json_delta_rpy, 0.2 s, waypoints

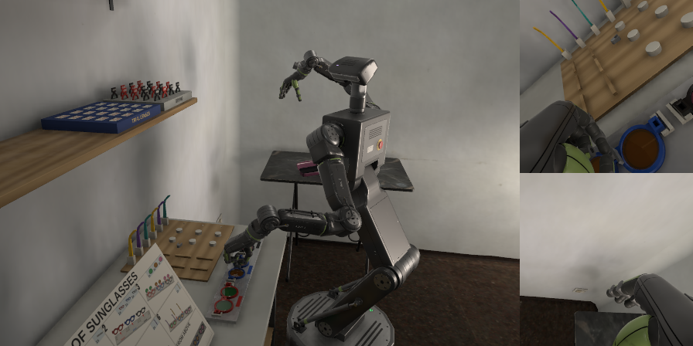R 480 -178 453, 0 0 -100, 100 0 0, 96, tips 15 -12 123, 21 106 124, 4 106 125, -13 107 122, -28 104 102. L 94 634 29, 0 0 -100, -87 -49 -1, 0, tips 17 -39 106, 19 -54 108, 6 -43 74, -10 -40 66, -22 -39 59. Base. Camera -700 1477 782, 60 -72 -34, -77 -64 1

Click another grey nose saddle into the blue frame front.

{"right": {"position": {"x": -0.2, "y": 0.2, "z": 0.1}}, "left": {"position": {"x": 0.1, "y": 0.1, "z": 0.2}, "thumb": {"thumb_x": 0.5, "thumb_y": -3.7, "thumb_z": -2.0}, "index": {"index_x": 0.7, "index_y": 5.5, "index_z": -2.8}, "middle": {"middle_x": -0.6, "middle_y": -0.3, "middle_z": -0.2}, "ring": {"ring_x": -0.1, "ring_y": -0.5, "ring_z": 0.0}, "little": {"little_x": 0.5, "little_y": -0.7, "little_z": 0.6}}, "base": {"forward": -0.1, "left": 0.1, "turn_left": 0.0}}
